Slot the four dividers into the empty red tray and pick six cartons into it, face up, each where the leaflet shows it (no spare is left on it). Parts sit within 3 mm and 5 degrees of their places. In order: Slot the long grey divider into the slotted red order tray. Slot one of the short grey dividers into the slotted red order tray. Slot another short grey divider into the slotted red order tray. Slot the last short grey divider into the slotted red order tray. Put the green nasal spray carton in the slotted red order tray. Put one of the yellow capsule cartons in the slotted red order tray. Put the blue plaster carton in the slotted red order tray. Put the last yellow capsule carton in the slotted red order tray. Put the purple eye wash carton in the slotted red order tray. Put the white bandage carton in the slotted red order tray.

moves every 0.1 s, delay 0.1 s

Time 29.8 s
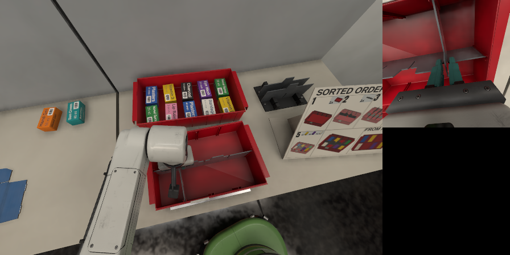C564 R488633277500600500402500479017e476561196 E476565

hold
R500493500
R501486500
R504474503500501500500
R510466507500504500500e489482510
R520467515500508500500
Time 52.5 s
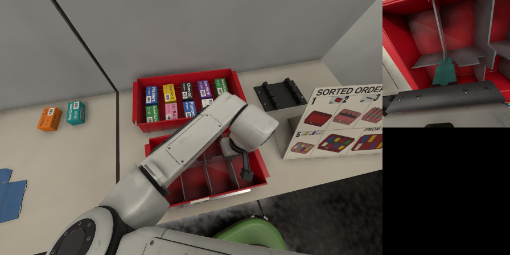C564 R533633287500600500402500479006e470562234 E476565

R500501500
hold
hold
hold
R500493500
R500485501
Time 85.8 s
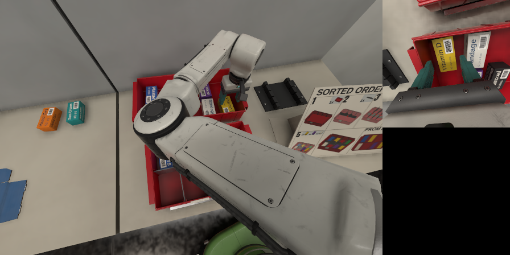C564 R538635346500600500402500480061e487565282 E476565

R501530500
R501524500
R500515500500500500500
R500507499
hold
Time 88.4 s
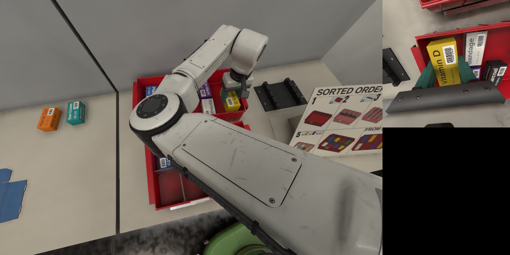C564 R539627346500600500402500480050e486561282 E476565

R504468469e485489486
R505480456e484496478
R506490447e484503472
R506497444499499500500e486506470
R507500443e487508469
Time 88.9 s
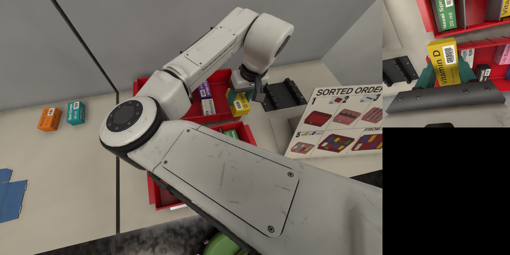C564 R541613328500600500402500480050e478557274 E476565

R507500443e488507469
R507500443e490507469
R507501443e491507469
R507501443e493507470
R506502444e494507469
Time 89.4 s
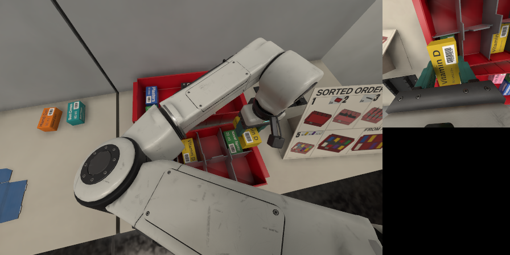C564 R544613299500600500402500479050e473560257 E476565

R506509451e496508470
R505516460e498509472
R504517475e500508481
R502515489e499505489
R500509497
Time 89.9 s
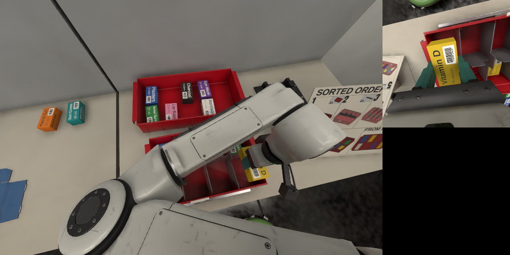C564 R547619276500600500402500479050e471565242 E476565

R500503500500499500500
hold
hold
hold
R500505499
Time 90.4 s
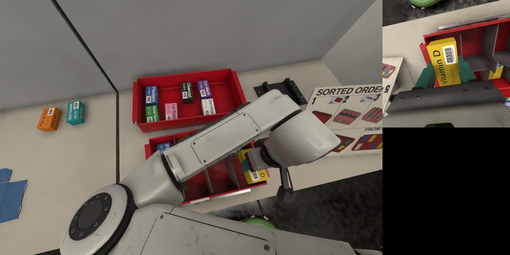C564 R547620275500600500402500478050e471565242 E476565

R500511499500501500500
R500520500
R500526500
R500530499
R500530499
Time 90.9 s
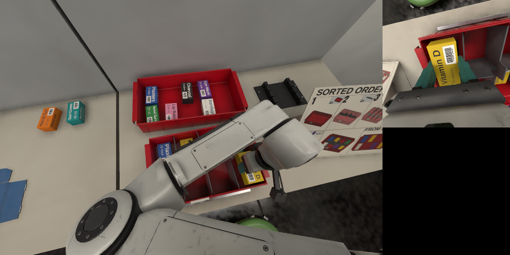C564 R547630275500600500402500479050e472567240 E476565

R500530500
R500529500
R500523500
R500517500
R500512500
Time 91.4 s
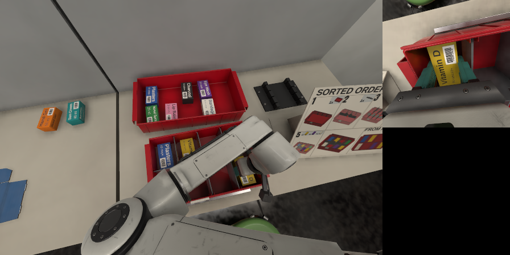C564 R547645275500600500402500479050e475572237 E476565

R500508500
R500504500
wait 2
R500501500500500500514
R500501500500500500505
hold
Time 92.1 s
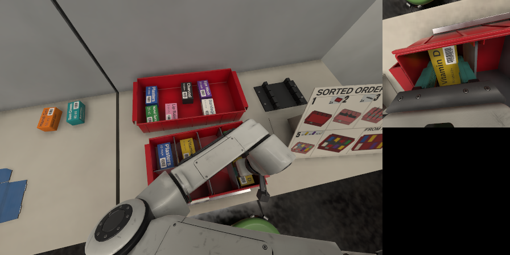C564 R547647275500600500402500479050e475573237 E476565

hold
hold
hold
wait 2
R500493500
R500486500
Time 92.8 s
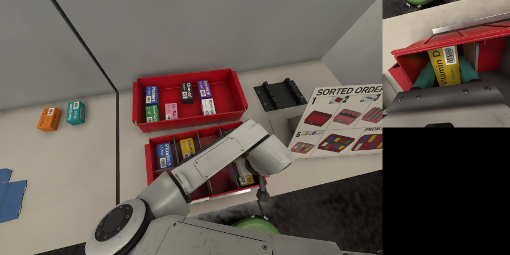C564 R547647275500600500402500479055e475573237 E476565

R500474500
R501465500
R500458500
R499457503
R496458512e494485515
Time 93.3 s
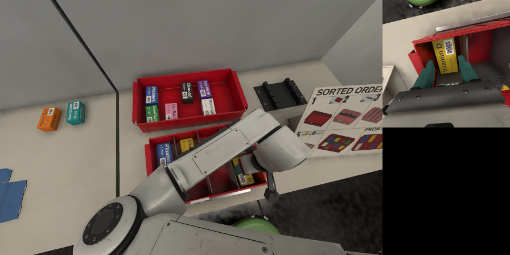C564 R547633275500600500402500479055e473569238 E476565

R493462522500500500508e494482520
R489473534
R485485544
R483494550500501500500
R483498551
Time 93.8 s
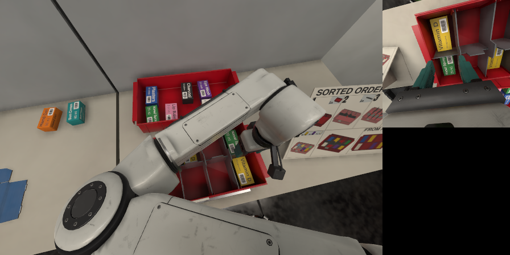C564 R541617291500600500402500479063e471560250 E476565

R482499552
R482499552e504491525
R483500552500501500500e504491526
R483500552e506492526
R483500552501501500500e508493526
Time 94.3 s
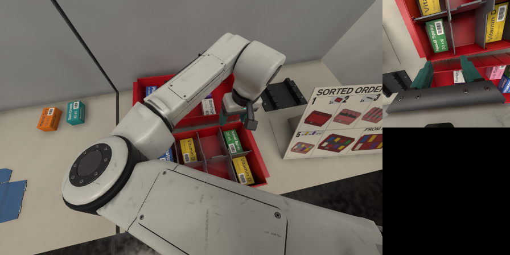C564 R533616316500600499402500481063e472557260 E476565

R482500551e509493526
R483500551e511494527
R483500552501501500500e513493529
R483500552
R482500551
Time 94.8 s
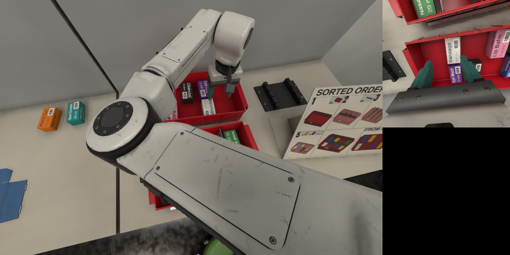C564 R524617343501600499402500482063e478553275 E476565

R483504549
R484510545501501501500
R488520535e520502524
R491527524
R495525513
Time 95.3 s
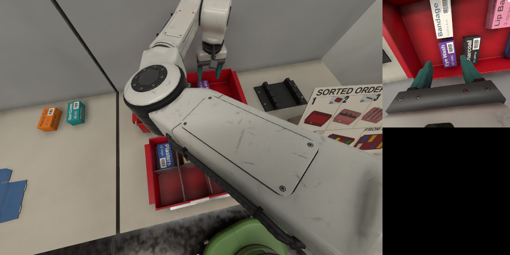C564 R515621367501600499401500483063e488552290 E476565

R498519505
R500510501
hold
hold
hold
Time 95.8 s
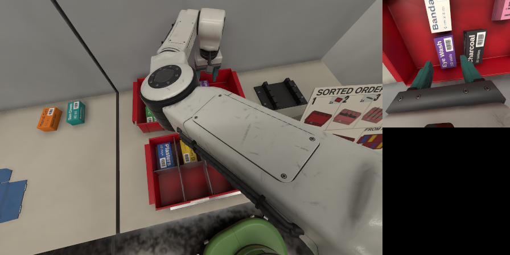C564 R514629370500600500401500483063e491555292 E476565

R500505500
R500511500
R500520500
R500527500
R500531500
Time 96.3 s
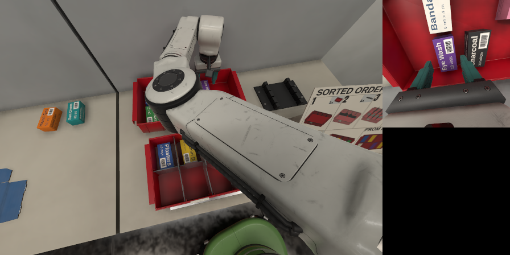C564 R514637370500600500401500483063e494559292 E476565

R500530500
R500523500e508508502
R501515500e505504502
R500507500
hold
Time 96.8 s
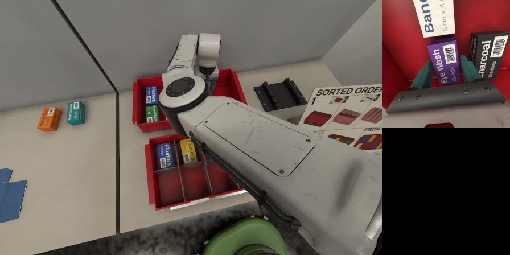C564 R514647370500600500401500483063e497564293 E476565

hold
R500499500500500500492
hold
hold
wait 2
R500500500500500500492
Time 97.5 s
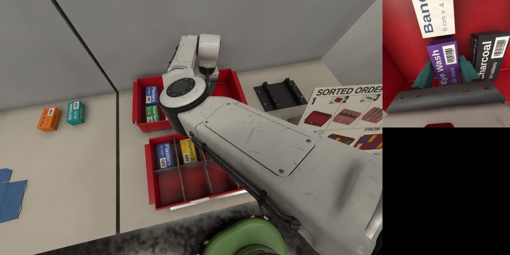C564 R514647370500600500401500483055e497564293 E476565

R500500500500500500492
R500500499500500500492
hold
R500500500500500500492
R500500500
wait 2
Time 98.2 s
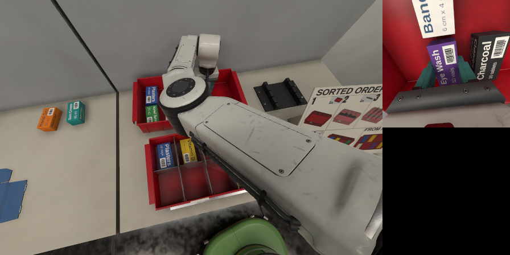C564 R514647370500600500401500483050e497564293 E476565

R500494500
R500486500
R500473500
R500463500
R500458500e487479499
R500456499e488477501
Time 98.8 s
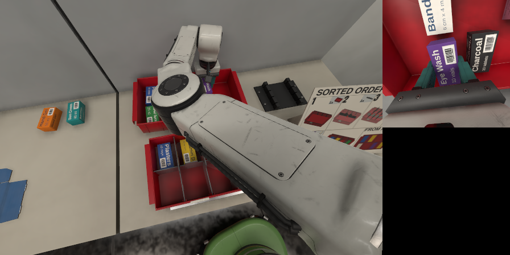C564 R514638370500600500401500483050e494560292 E476565

R501455494e486478496
R502457488e484481491
R503466473e478487480
R504477460e475495471
R505488451499499500500e475501465
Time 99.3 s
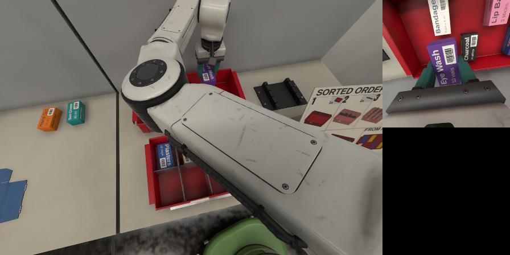C564 R515615362500600500401500483050e482550284 E476565

R506496447e477504462
R506500445499499499500e479506460
R505500444e481506459
R506500445499499500500e484507460
R506501445e486505460
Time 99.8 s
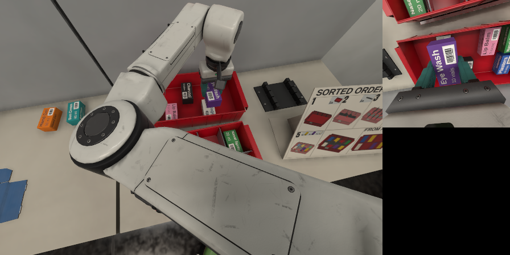C564 R517613338500600500402500482050e473551268 E476565

R506501445e488505459
R506500445499499499500e490503459
R506500445e492503457
R506500445500499500500e493502455
R506500445500499500500e496502454
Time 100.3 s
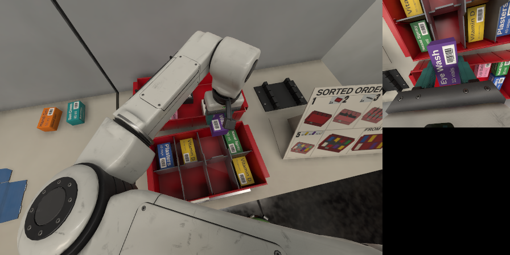C564 R520613309500600500402500480050e467553246 E476565

R506500445e498500454
R506501446e500498453
R506503448499499500500
R505509455
R504516463
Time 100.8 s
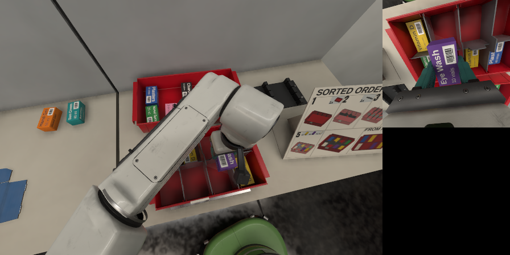C564 R523613281499600500402500479050e467553221 E476565

R503517477
R502514490
R500508498
hold
hold
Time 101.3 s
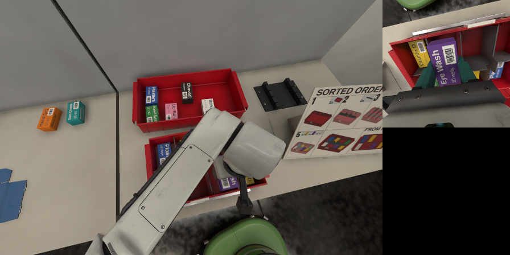C564 R525621270500600500402499479050e470555209 E476565

hold
R500505500
R500511500
R500520500
R500526500
R500530499
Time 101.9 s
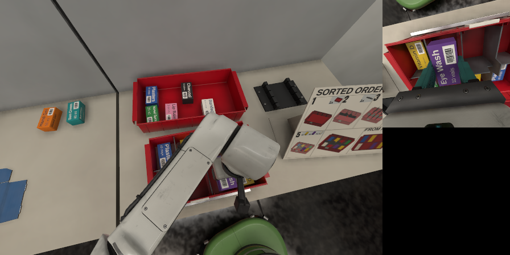C564 R524627270500600500402499479050e471559208 E476565

R500530500
R500530500
R500528500
R500523499
R500516499
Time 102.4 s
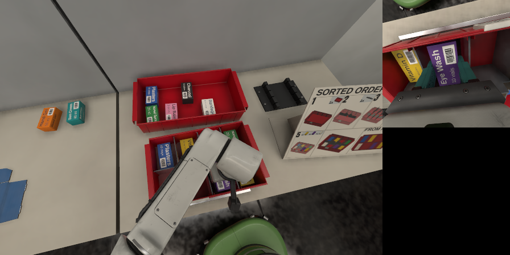C564 R524641270500600500402500479050e474564208 E476565

R501511500
R501508500
R500504500
hold
hold
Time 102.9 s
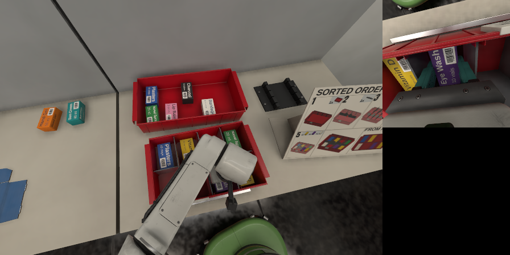C564 R525647270500600500402500479050e475567207 E476565

R500501500500500500514
R500501500500500500505
hold
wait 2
R500500500
hold
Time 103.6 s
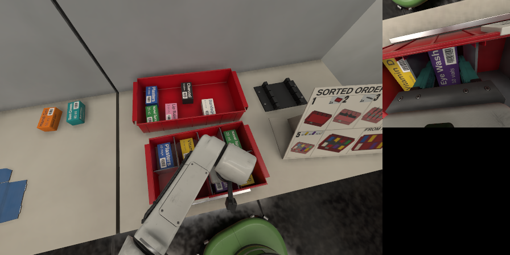C564 R525648270500600500402500479055e475567207 E476565

hold
R500493500
R500485500
R500472500
R500462500
R500456502
R500454505
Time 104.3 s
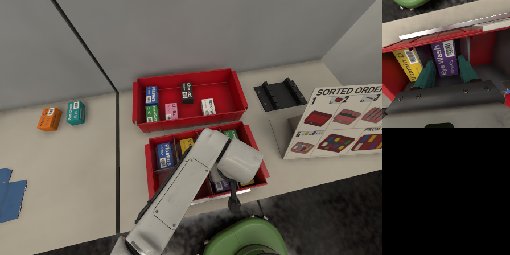C564 R524637270500600500402500479055e473562207 E476565

R499457516
R498463529500501500508
R497476543500502499500
R496489552500502500500e494498553
R496497556500502500500e498500555
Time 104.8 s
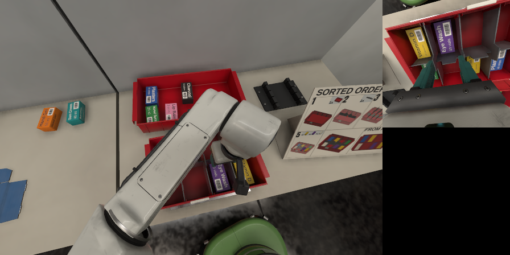C564 R523617284500600500402500480059e467556226 E476565

R496499557500502500500e501500553
R496500558500502500500e503500549
R495500558501502500500
R496500558501503500500
R496501557
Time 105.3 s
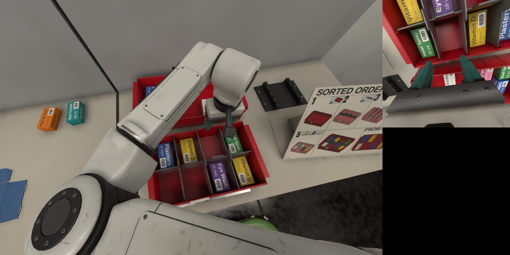C564 R521616314500600499401500484063e470556252 E476565

R495504555501502500500e512496542
R495508552501502500500
R496518542
R498527529501501501500
R498526516
